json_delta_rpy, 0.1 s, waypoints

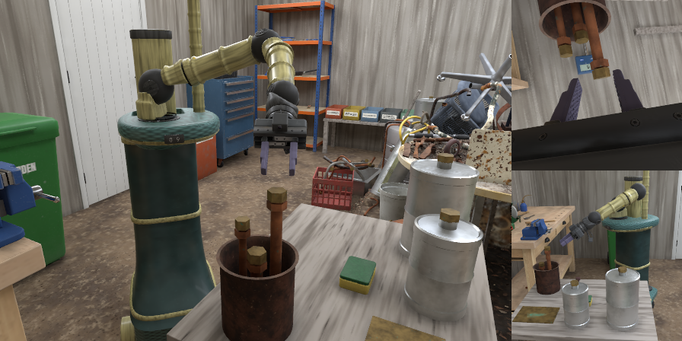R 680 209 288, 78 -33 -53, 39 92 0, 44. Camera 1297 -22 500, -91 27 -31, 29 96 0

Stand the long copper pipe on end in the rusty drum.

{"done": true}
